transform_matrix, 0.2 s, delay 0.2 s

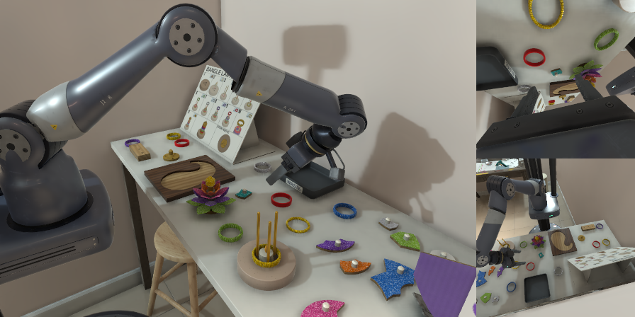R 563 -152 915, -23 58 -78, -94 -35 1, 77. Base. Camera 127 -690 1286, 45 78 -44, 86 -50 0
matrix: 0.270 -0.936 -0.228 0.563 -0.736 -0.353 0.577 -0.152 -0.621 0.012 -0.784 0.915; gripper: 0.077
base: 0.000 0.000 0.000

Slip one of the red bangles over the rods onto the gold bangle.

matrix: 0.241 -0.950 -0.198 0.599 -0.746 -0.312 0.589 -0.114 -0.621 0.006 -0.784 0.861
